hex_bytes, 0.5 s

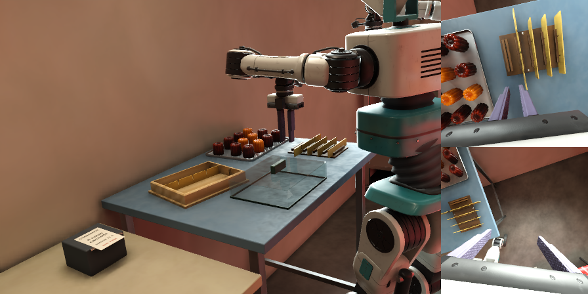R 588 251 1707, 0 100 0, 89 0 45, 128. L 208 437 1542, 0 100 0, 77 0 -64, 26. Base. Camera 508, -3 28 96, 99 10 0

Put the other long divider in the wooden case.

800800800800800800000C5D97980A7E7801789CC6800800800
